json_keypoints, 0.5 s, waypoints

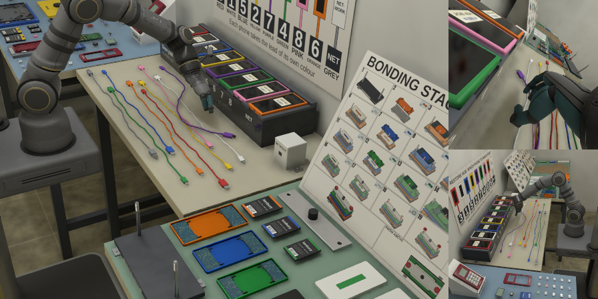R 498 -115 39, 24 -3 -97, -19 -98 -1, 18, tips 14 18 90, 14 60 91, 5 36 62. Base. Camera -147 -1376 802, 41 74 -54, 88 -47 2
{"arm": {"points": [469.5, -111.0, 155.6, 501.2, -96.4, 39.3, 494.2, -133.3, 38.8], "thumb": [13.5, 17.9, 90.2], "index": [13.9, 59.8, 91.5], "middle": [5.3, 36.2, 62.3]}, "base": [0.0, 0.0, 0.000]}

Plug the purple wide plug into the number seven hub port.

{"arm": {"points": [470.8, -187.6, 143.6, 504.1, -188.5, 27.2, 482.1, -212.0, 25.5], "thumb": [14.0, 22.8, 90.4], "index": [14.0, 55.8, 91.3], "middle": [5.2, 37.2, 62.3]}, "base": [-0.1, 0.0, 0.000]}
